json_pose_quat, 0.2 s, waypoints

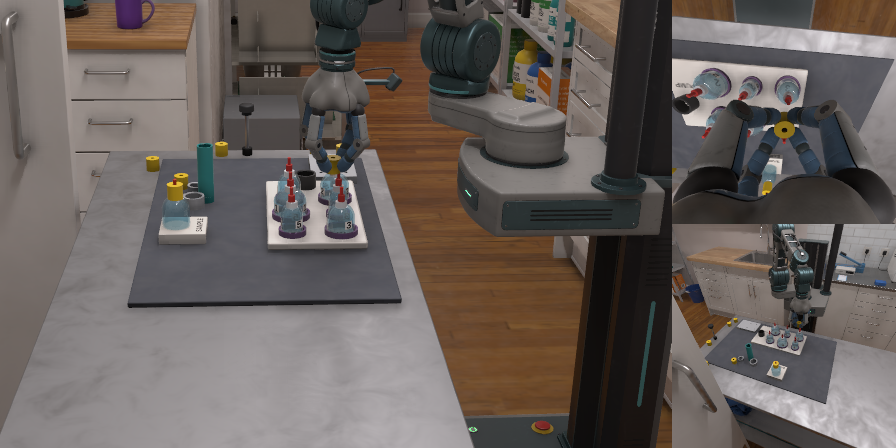R 408 86 157, 2 -1 -100, 65 76 1, 20, tips 0 -19 156, 20 0 156, 0 20 157, -20 0 156. Camera 539 1809 743, -7 -92 -38, -100 7 2
{"arm": {"position": [0.408, 0.086, 0.157], "rotation": [0.010, 0.348, 0.938, 0.000], "gripper": 0.020, "thumb": [0.000, -0.019, 0.156], "index": [0.020, 0.000, 0.156], "middle": [0.000, 0.020, 0.157], "ring": [-0.020, 0.000, 0.156]}}

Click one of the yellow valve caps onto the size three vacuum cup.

{"arm": {"position": [0.406, 0.093, 0.144], "rotation": [0.008, 0.347, 0.938, 0.003], "gripper": 0.005, "thumb": [0.000, -0.002, 0.146], "index": [-0.009, 0.000, 0.138], "middle": [0.000, -0.009, 0.138], "ring": [0.008, 0.000, 0.139]}}
